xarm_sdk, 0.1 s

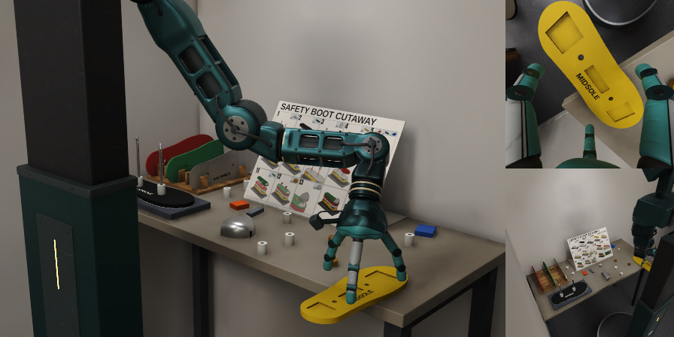R 215 -426 110, 0 0 -100, 93 36 0, 148, tips 0 -84 153, 73 42 153, -73 42 153. Base. Camera -824 -1047 662, 73 63 -27, 65 -76 0
arm.set_servo_cartesian([214.7, -426.0, 109.9, 179.9, 0.1, 111.1])
arm.set_gripper_position(850)
arm.move_thumb(0.0, -83.9, 152.8)
arm.move_index(72.7, 42.0, 152.8)
arm.move_middle(-72.7, 42.0, 152.9)
base.move(0.0, 0.0, 0.0)

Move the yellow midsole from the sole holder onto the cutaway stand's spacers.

arm.set_servo_cartesian([215.2, -427.0, 91.1, 179.8, 0.1, 111.0])
arm.move_thumb(0.0, -84.1, 152.9)
arm.move_index(72.5, 42.2, 152.9)
arm.move_middle(-72.5, 42.2, 153.0)
